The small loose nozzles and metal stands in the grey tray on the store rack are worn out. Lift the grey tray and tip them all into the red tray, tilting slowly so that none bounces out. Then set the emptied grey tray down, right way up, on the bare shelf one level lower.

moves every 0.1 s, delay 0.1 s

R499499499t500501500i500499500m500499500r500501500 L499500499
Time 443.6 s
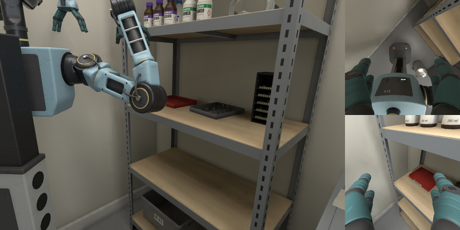C516 R457480482496535594600504503112t519434631i519566631m481566631r481434631e481529406 L378468510500600500600500498112t519566631i519434631m481434631r481566631e322451474

R501500498499502501500t500512500i500488500m500488500r500512500
R505501497498504504500
R510503495496508508500t500511500i500489500m500489500r500511500
R515505493493511511500t500511499i500490499m500490499r500510499
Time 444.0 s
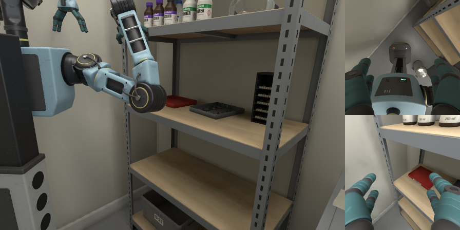C516 R459480482497536593600506501094t519445631i519556632m481556632r481444632e481529406 L378468510500600500600500498112t519566631i519434631m481434631r481566631e322451474

R517507492492514513500t500511500i500490500m500490500r500510500
R517508492491515514500t500511500i500489500m500489500r500511500
R516509493491515515500t500512500i500489500m500489500r500511500
R515510494491515515500t500511500i500489500m500489500r500511500
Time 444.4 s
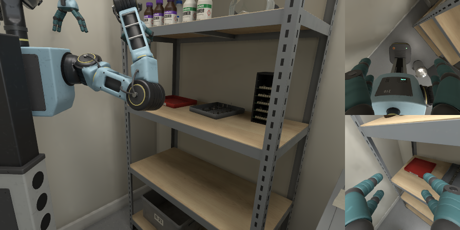C516 R465483480505545589596521484070t519458631i519544631m481544631r481456631e480527403 L378468510500600500600500498112t519566631i519434631m481434631r481566631e322451474

R514511495492515515500t500512500i500489500m500489500r500511500
R513513496492516515500t500512500i500488500m500488500r500512500
R512514497492516515500t500512500i500488500m500488500r500512500
R512514498492516515500t500506500i500488500m500488500r500512500
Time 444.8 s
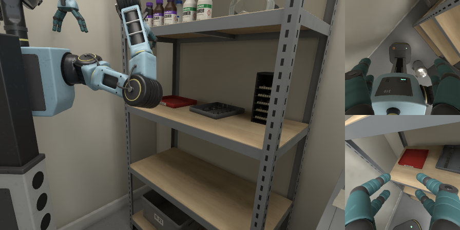C516 R470487478512556582586535464042t519473631i519531632m481531632r481469632e478523399 L378468510500600500600500498112t519566631i519434631m481434631r481566631e322451474

R511515498492516514500t500504500i500494500m500494500r500506500
R511516499492516514500i500498499m500498499r500502499
R511518500493516514500t500509498i500489497m500489497r500511497
R511519501493517514500t500501500i500497500m500497500r500503500
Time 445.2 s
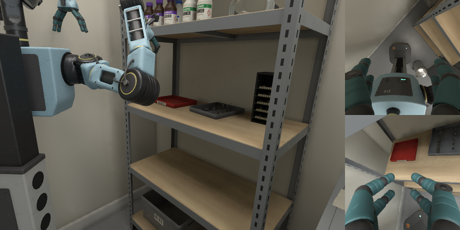C516 R474492478515565575573543447029t519478631i519524631m481524631r481476631e476520396 L378468510500600500600500498112t519566631i519434631m481434631r481566631e322451474

R512520501493517513500
R512521502493518513500
R514523503494518512500e496491496
R515525504494519512500i500501500m500501500r500499500e497491497
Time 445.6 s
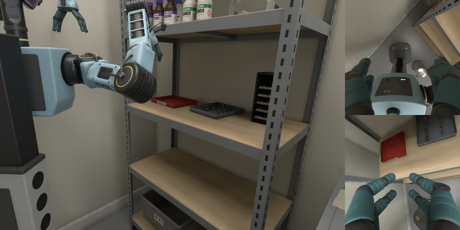C516 R480501479518575564550549428024t519480631i519520631m481520631r481480631e474516393 L378468510500600500600500498112t519566631i519434631m481434631r481566631e322451474

R517527505495519511500e498493499
R519529506495520511500e502499501
R522531508497520510500e504504504
R524533509498521509500
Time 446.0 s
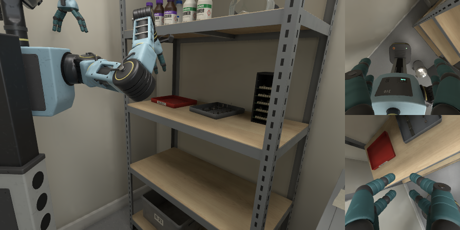C516 R486511481521582554525549416025t519479631i519521631m481521631r481479631e473514392 L378468510500600500600500498112t519566631i519434631m481434631r481566631e322451474

R528535510499521507500
R531536511499522506500
R534537511501522505500
R537538511502523505500
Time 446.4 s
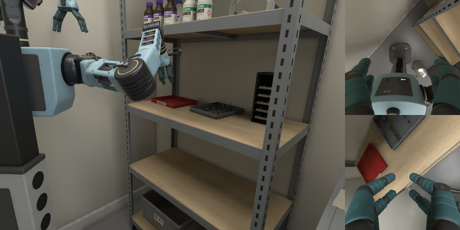C516 R496523485525585546498548412025t519479631i519521631m481521631r481479631e474514393 L378468510500600500600500498112t519566631i519434631m481434631r481566631e322451474

R540538511503523504500e506498507
R543537510504523504500
R545536509504522503500
R547535508505522503500
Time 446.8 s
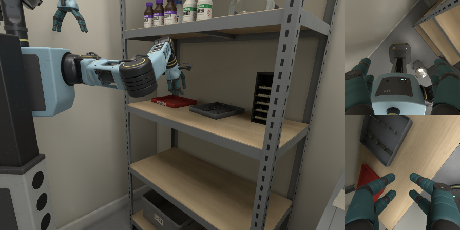C516 R511536489532585541472550418025t519479631i519521631m481521631r481479631e476512395 L378468510500600500600500498112t519566631i519434631m481434631r481566631e322451474

R550533507505522503500
R552530505505522504500
R554527502505522504500
R556524500504522505500
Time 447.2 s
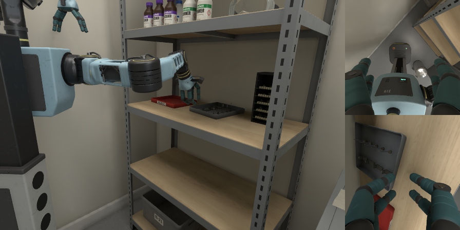C516 R528548492537585536449551431025t519479631i519521631m481521631r481479631e480511400 L378468510500600500600500498112t519566631i519434631m481434631r481566631e322451474

R551519498504520504500
R542514497502517504500
R528507497502511502500
R514502498
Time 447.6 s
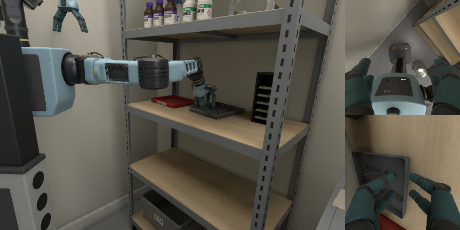C516 R545555492539587530432550446025t519479631i519521631m481521631r481479631e485510407 L378468510500600500600500498112t519566631i519434631m481434631r481566631e322451474

hold
R500498499
hold
hold
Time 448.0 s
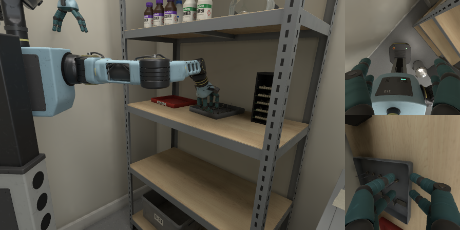C516 R548556491540587530431550448025t519479631i519521631m481521631r481479631e486510409 L378468510500600500600500498112t519566631i519434631m481434631r481566631e322451474

hold
hold
R498498499
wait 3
R499507499
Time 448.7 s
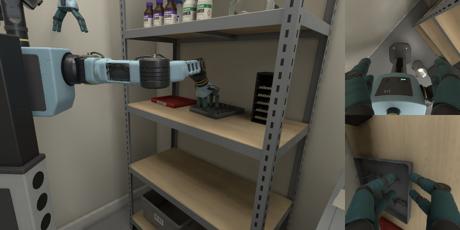C516 R548555491540587530431550448025t519479631i519521631m481521631r481479631e486510409 L378468510500600500600500498112t519566631i519434631m481434631r481566631e322451474

R499514499500501500500
R499517499
R499515499
R499512499e502503501
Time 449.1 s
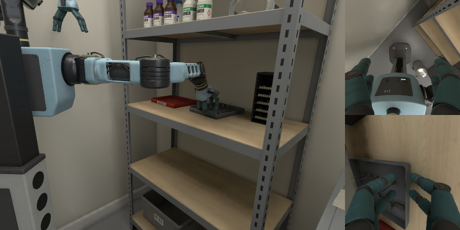C516 R548560491540587530430550449025t519479631i519521631m481521631r481479631e486510409 L378468510500600500600500498112t519566631i519434631m481434631r481566631e322451474

R499510499t500505500i500495500m500495500r500505500e500505502
R499507499
R499505499t500506500i500495500m500495500r500505500
R499503499t500506500i500495500m500495500r500505500
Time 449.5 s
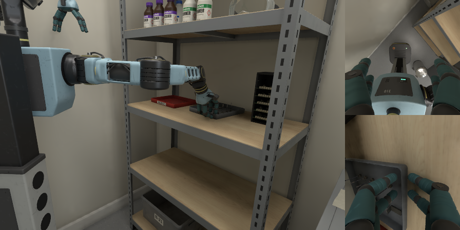C516 R548564491540587530430550449017t519483631i519517631m481517631r481483631e486511409 L378468510500600500600500498112t519566631i519434631m481434631r481566631e322451474

R499502499t500506500i500495500m500495500r500505500
Rt500506500i500495500m500495500r500505500
R499501499t500506500i500495500m500495500r500505500
Rt500506500i500495500m500495500r500505500
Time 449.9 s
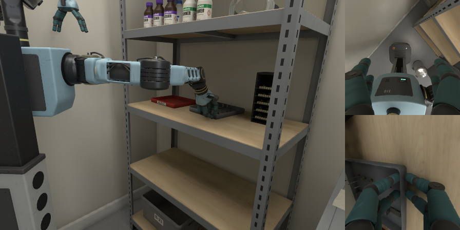C516 R548565491540587530430550449005t519491631i519512631m481512631r481488631e486511410 L378468510500600500600500498112t519566631i519434631m481434631r481566631e322451474

Rt500501500i500499500m500499500r500505500
Rt500500499r500505500
R499500499t500509495i500489495m500489495r500510495
Rt500521488i500471483m500471483r500526483
Rt500530480i500460468m500459468r500538468
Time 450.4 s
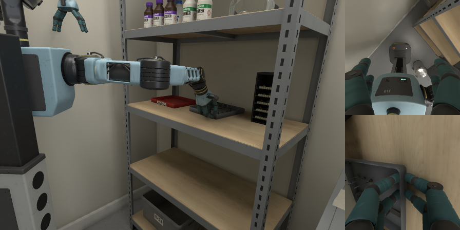C516 R548565491540587530430550449002t519492631i519510631m481510631r481492632e486511410 L378468510500600500600500498112t519566631i519434631m481434631r481566631e322451474

Rt500532478i500459465m500458465r500540465
Ri500460467
Rm500461467r500540464
hold
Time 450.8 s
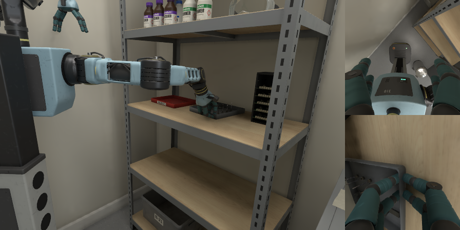C516 R548565491540587529430549448000t519494631i519507630m481507630r481493631e486511410 L378468510500600500600500498112t519566631i519434631m481434631r481566631e322451474

hold
R498497499
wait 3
R499493498
R499487497
R498479496
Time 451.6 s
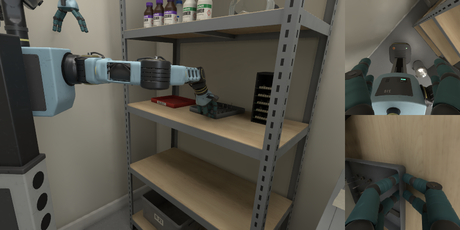C516 R548565491540587529430549448000t519494631i519507630m481507630r481494631e486511410 L378468510500600500600500498112t519566631i519434631m481434631r481566631e322451474

R497473496
R496469496502500498500
R496466496503500497500
R495468497504500496500
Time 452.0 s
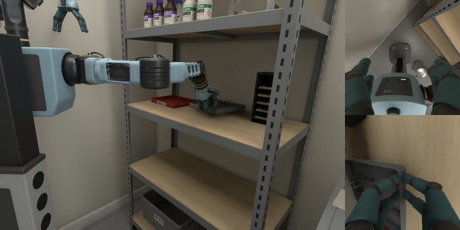C516 R547557490540587529430549448000t519493631i519507630m481507630r481493631e486510409 L378468510500600500600500498112t519566631i519434631m481434631r481566631e322451474

R495473498i500461469m500461468r500540463e497503494
R496483499
hold
hold
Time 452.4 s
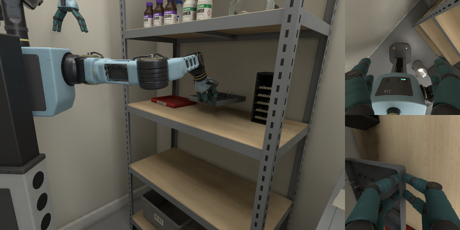C516 R546548490542585530431552449000t519493631i519507630m481507630r481493631e485510407 L378468510500600500600500498112t519566631i519434631m481434631r481566631e322451474

hold
hold
L497499498
hold
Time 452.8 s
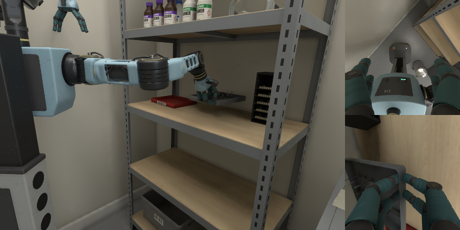C516 R546548490542585530431552449000t519494631i519507630m481507630r481494631e485510407 L378468510500600500600500498112t519566631i519434631m481434631r481566631e322451474

R498498499
R498499499
hold
Ri500462469r500541462
hold
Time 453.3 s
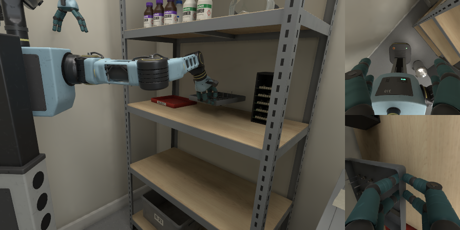C516 R546548490542585530431552449000t519494631i519507630m481507630r481494631e485510407 L378468510500600500600500498112t519566631i519434631m481434631r481566631e322451474

hold
R493492505502497498500
R487487513501494498500
R480483527500489497500
R476484537500485497500
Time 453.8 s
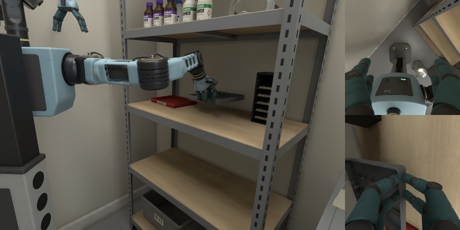C516 R545547492542585532433553447000t519494631i519507629m481507630r481494631e485510407 L378468510500600500600500498112t519566631i519434631m481434631r481566631e322451474

R474487541500482496500
R475490539500481495500
R477492534499482494500
R479493532499482493500
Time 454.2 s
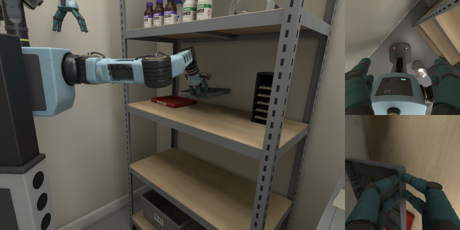C516 R536543505539584537447553434000t519494631i519507629m481507630r481494631e488509413 L378468511500600500600500498112t519566631i519434631m481434631r481566631e322451474

R482493532500482493500e507503517
R484493533500482492500t500531478i500462470r500541460
R487491533500483491500
R489490531500484490500
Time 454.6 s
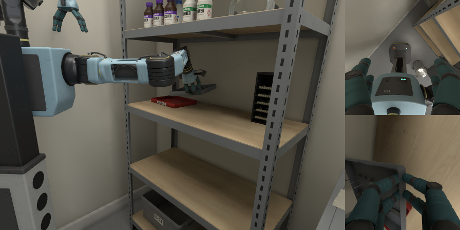C516 R531541515537583542464555425000t519493631i519507629m481507630r481494631e490509420 L378468510500600500600500498112t519566631i519434631m481434631r481566631e322451474

R491490529501485489500
R491490526502486489500
R492490524504488489500
R492490522504489489500
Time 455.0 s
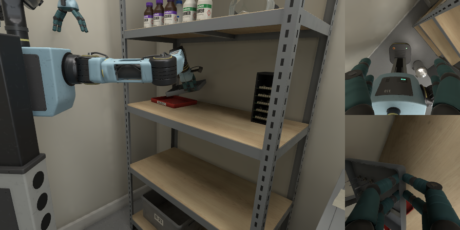C516 R527539527538579549488556418000t518493631i519507629m481507630r481494631e492509426 L378468511500600500600500498112t519566631i519434631m481434631r481566631e322451474

R493490522505489490500
R494491522505490490500
R496491522507490491500i500463471
R498492522508490491500
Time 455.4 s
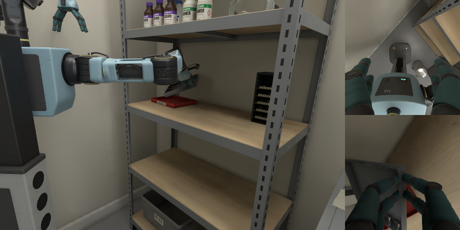C516 R525536536541572556506559420000t518493631i519506629m481507630r481494631e492508430 L378468510500600500600500498112t519566631i519434631m481434631r481566631e322451474

R501494523511489492500
R502496523514489493500
R505499523516489495500
R507500522517489496500
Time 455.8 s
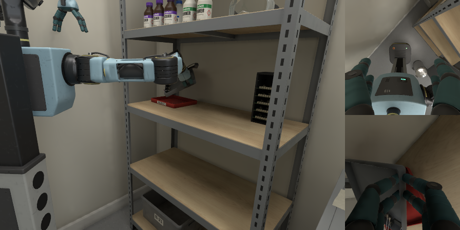C516 R525534545540562568522565428000t518493631i519506629m481507630r481494631e493509431 L378468510500600500600500498112t519566631i519434631m481434631r481566631e322451474

R509502523518488498500
R510503522518489498500
R509502519515491499500
R507500514512493498500
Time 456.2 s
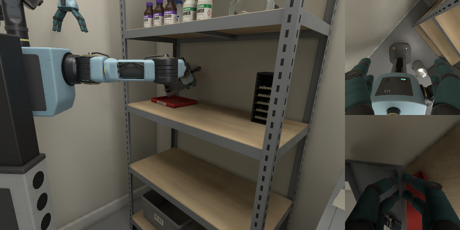C516 R528535554531546583534576445000t518493631i519506629m481507630r481494631e493509433 L378468510500600500600500498112t519566631i519434631m481434631r481566631e322451474

R504498508 L498500498
Ri500464472
hold
hold
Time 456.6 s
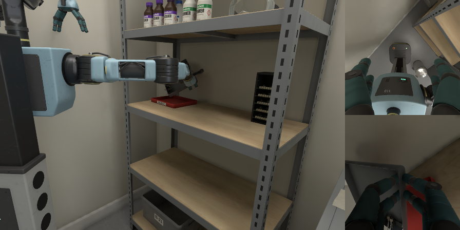C516 R530535558527537589539580455000t518493631i519506629m481508630r481494630e493510435 L378468511500600500600500498112t519566631i519434631m481434631r481566631e322451474

R498498498502500502500
hold
R499498501503499501500
R501497505504498499500
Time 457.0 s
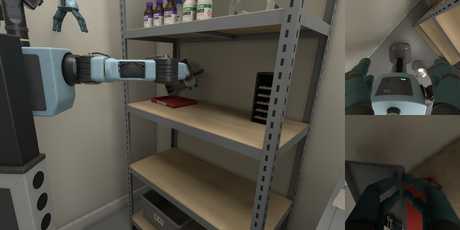C516 R530535558526537589539580455000t518493631i519506629m481508630r481494630e493510435 L378468510500600500600500498112t519566631i519434631m481434631r481566631e322451474

R504496510506496496500
R507496515507495493500
R510495516507496490500
R511494515506497489500
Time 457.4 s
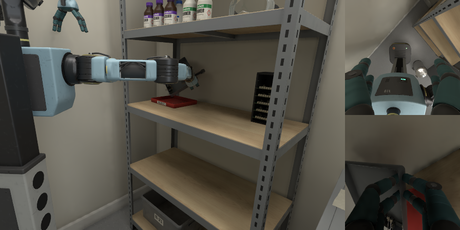C516 R532535562524530592546580462000t518493631i519506629m481508630r481495630e493510438 L378468510500600500600500498112t519566631i519434631m481434631r481566631e322451474

R509493512505499489500
R507493510504499490500
R505493508504500491500
R503494507503500492500
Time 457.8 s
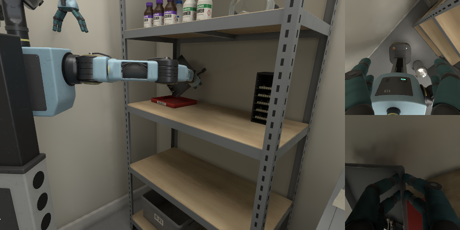C516 R536533567526523594558574466000t518494631i519506629m481508630r481495630e493511444 L378468511500600500600500498112t519566631i519434631m481434631r481566631e322451474

R501494505503500493500i500464473
R499494504503500493500
R496493503504500493500
R495493502504500493500
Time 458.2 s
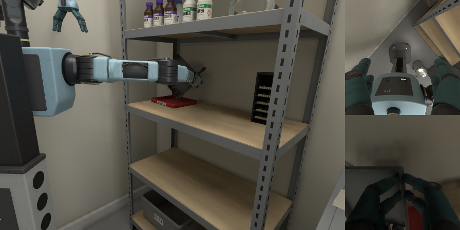C516 R538532570528517595565569468000t518494631i519506630m481509630r481497629e493512447 L378468511500600500600500498112t519566631i519434631m481434631r481566631e322451474

R494493500504500494500
R493493500504500494500i500463472m500458466r500537464
R493494499504501494500
R493494499504501494500i500462470m500456465r500535466
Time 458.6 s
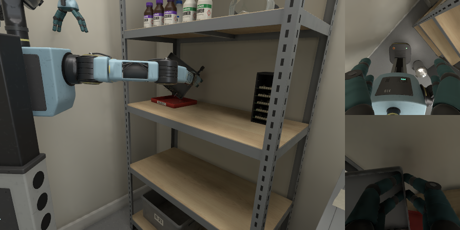C516 R537530571528511595571564472000t518495630i519507631m481511631r481499628e493512447 L378468510500600500600500498112t519566631i519434631m481434631r481566631e322451474

R493494498504501495500
R492494498504501495500t501529480i500461468m500455463r500533468
R492494497505500495500
R492495497504500495500t501528481i500460467r500531469
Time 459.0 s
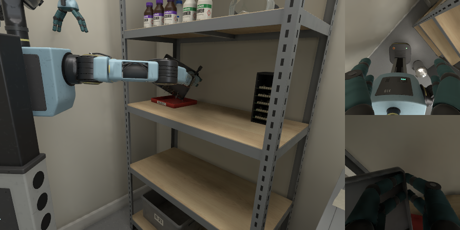C516 R535529570530504595576559474000t518496629i519508631m481512632r481501627e493512447 L378468510500600500600500498112t519566631i519434631m481434631r481566631e322451474

R492495497504500495500
R491495497504501494500m500455462r500531471
R490495496505501494500
R490495495505501493500
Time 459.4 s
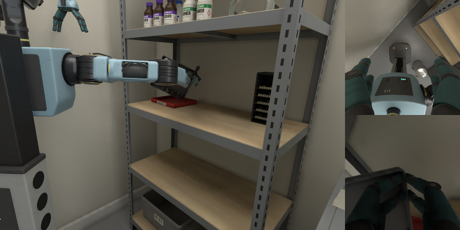C516 R534528570530498595580555476000t518496629i519508631m481512632r481501627e493512446 L378468510500600500600500498112t519566631i519434631m481434631r481566631e322451474

R488495494505502493500
R487494493505503492500
R484493492505504491500t501527482i500460466m500454461r500530473
R483492492505504490500
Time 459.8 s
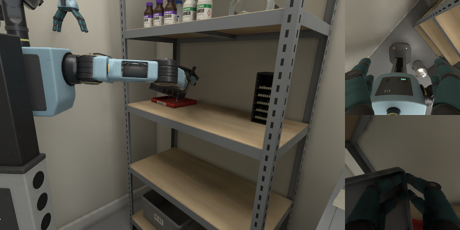C516 R530526568532488594585547477000t518496629i519508631m481512632r481501627e493512445 L378468510500600500600500498112t519566631i519434631m481434631r481566631e322451474

R481492492504505490500i500459465
R481491492504505490500
R482490492505504490500
R484487491506503490500i500459464m500454459r499530474
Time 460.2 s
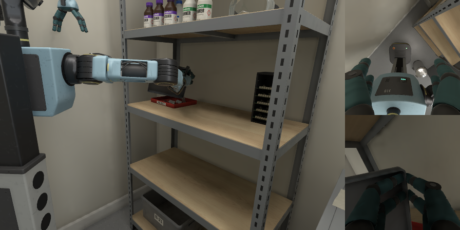C516 R525524566535480591589538474000t518496629i519508632m481512632r481501627e493512443 L378468510500600500600500498112t519566631i519434631m481434631r481566631e322451474

R487485492506502491500
R490483493505501494500
R493485495504500496500
Rt501526483i500458463r499529475
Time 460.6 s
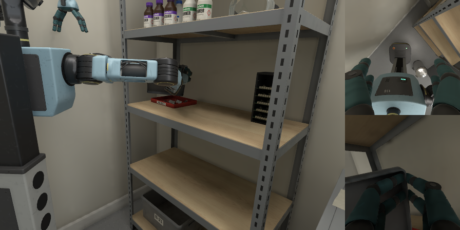C516 R520519563535470589592530474000t518496629i519508632m481512632r481500627e493512442 L378468510500600500600500498112t519566631i519434631m481434631r481566631e322451474

hold
R498497499m500454458
hold
hold
R496497488501499502500t500526484i500458462r499529476
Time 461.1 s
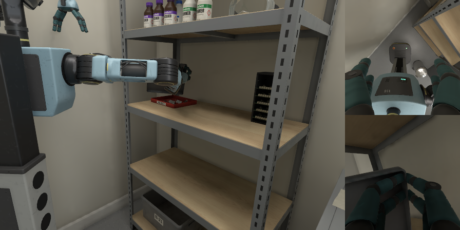C516 R520518563534468588592528474000t519496629i519508632m481511632r481500627e493511441 L378468510500600500600500498112t519566631i519434631m481434631r481566631e322451474

R492496476501497504500
R487495459502495507500
R482495447502493510500r499529477
R479497439503492511500
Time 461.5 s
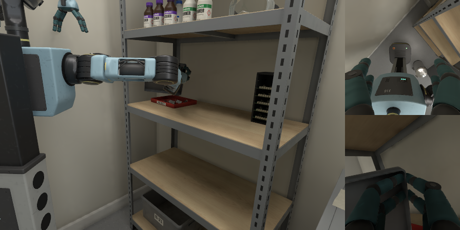C516 R517517554533469589592533478000t518496629i519508631m481511632r481500627e493509434 L378468511500600500600500498112t519566631i519434631m481434631r481566631e322451474

R477501437503492511500e482484443
R476505438503492511500i499458461m500454456r499528478e478485445
R476507439503492511500
R476510440502493511500
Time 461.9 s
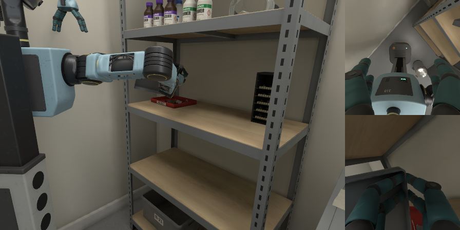C516 R510518532529470591588545487000t518496629i519508631m481511632r481500627e488504415 L378468510500600500600500498112t519566631i519434631m481434631r481566631e322452474

R476513440502493511500
R475516441502494510500
R475519442501494510500
R474522443500494510500t501525484i499458460r499528479e474468484
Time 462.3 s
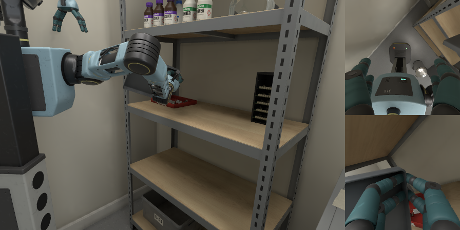C516 R503523512526472593583555494000t518496629i519508631m481511632r481500627e478497399 L378468510500600500600500498112t519566631i519434631m481434631r481566631e322451474

R474523444500494511500e482458501
R474526445499494511500e492454516
R474528447498495511500e502459529
R474531449497495510500t501525485r499527480e512469537
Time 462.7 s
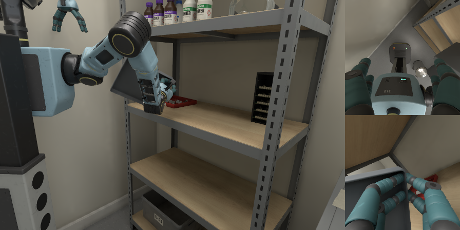C516 R495531493523476594576565498000t519496629i519508631m481511632r481500628e471484397 L378468510500600500600500498112t519566631i519434631m481434631r481566631e322451474

R474533450495495510500e520481543
R475536451493495511500i499457459r499527480e525494544
R475538453492496511500e526506535
R474542456489496511500
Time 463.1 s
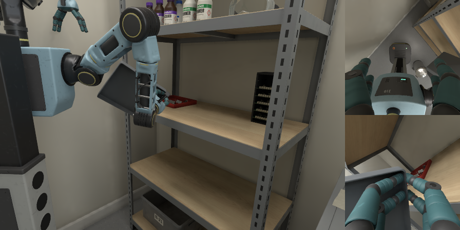C516 R486543476520485597568573497000t519496629i519508631m481511631r481500628e475476410 L378468510500600500600500498112t519566631i519434631m481434631r481566631e322451474

R474544460487496511500
R475547465483495511500m499454455r499527481
R477548470481495511500
R479548475479496511500e517522521
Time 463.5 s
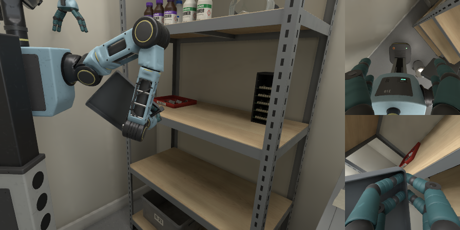C516 R479559462517502599560579488000t519496629i519508631m481511631r481499628e483482417 L378468510500600500600500498112t519566631i519434631m481434631r481566631e322451474

R481548480479496510500e518523526
R484547485478497509500i499457458r499527481e516522529
R486546489478497509500e513519527
R489545492478498509500e509515523
